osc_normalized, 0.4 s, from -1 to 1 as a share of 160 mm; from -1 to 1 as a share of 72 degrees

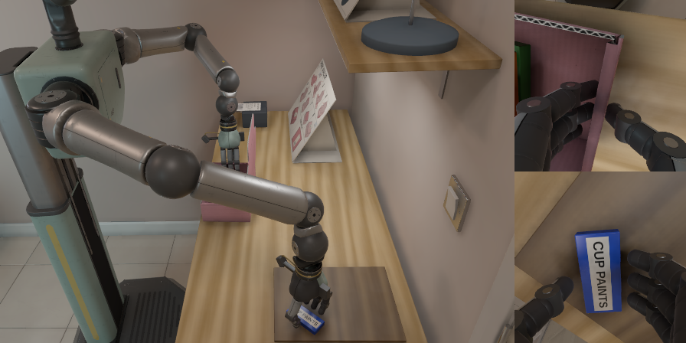R 602 -465 36, -1 0 -100, 74 67 -1, 51, tips 0 -35 145, 23 34 146, 0 34 146, -23 33 146. L 437 165 56, -1 -17 -99, 3 98 -17, 6, tips 0 13 145, 23 -8 147, 0 -11 147, -23 -24 146. Base. Camera 470 -1100 903, 4 82 -57, 100 -7 -4

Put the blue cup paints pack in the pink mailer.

[-0.001, 0.003, -0.078, 0.000, 0.000, 0.000, 0.19, 0.000, 0.000, 0.000, 0.000, 0.000, 0.000, 0.000, 0.000, 0.000, 0.000, 0.009, 0.003, -0.002, 0.002, 0.001, 0.000, 0.000, 0.000, 1.00, 0.000, 0.000, 0.000, 0.000, 0.000, 0.000, 0.000, 0.000, 0.000, 0.000, 0.000, 0.000, 0.000, 0.000, 0.000]
